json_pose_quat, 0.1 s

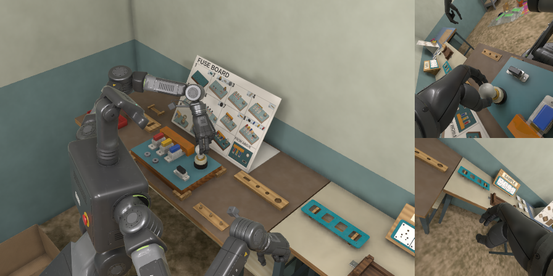R 360 -416 172, 0 0 -100, 100 0 0, 28, tips 15 25 125, 24 68 125, 7 68 125, -10 41 66, -21 39 59. L 444 182 134, 1 1 -100, 14 99 1, 35, tips 15 -22 124, 23 -72 126, 6 -72 125, -10 -43 56, -22 -42 51. Base. Camera -204 -1044 1272, 38 69 -62, 88 -48 1
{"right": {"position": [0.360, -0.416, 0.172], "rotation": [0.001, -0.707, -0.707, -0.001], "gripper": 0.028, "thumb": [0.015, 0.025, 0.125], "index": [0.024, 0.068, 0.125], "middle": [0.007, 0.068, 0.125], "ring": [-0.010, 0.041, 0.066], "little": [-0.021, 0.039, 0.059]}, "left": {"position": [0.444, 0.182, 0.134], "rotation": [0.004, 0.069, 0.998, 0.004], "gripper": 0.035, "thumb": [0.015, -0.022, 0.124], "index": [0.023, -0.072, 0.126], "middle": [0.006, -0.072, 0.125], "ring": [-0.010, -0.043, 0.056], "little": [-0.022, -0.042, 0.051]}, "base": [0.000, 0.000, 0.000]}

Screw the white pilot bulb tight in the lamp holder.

{"right": {"position": [0.361, -0.416, 0.172], "rotation": [0.002, -0.707, -0.707, -0.001], "index": [0.024, 0.068, 0.126]}, "left": {"position": [0.444, 0.180, 0.132], "rotation": [-0.001, 0.317, 0.948, 0.001], "gripper": 0.020, "thumb": [0.015, -0.038, 0.121], "index": [0.022, -0.063, 0.124], "middle": [0.006, -0.065, 0.123], "ring": [-0.010, -0.043, 0.055]}, "base": [0.000, 0.000, -0.001]}
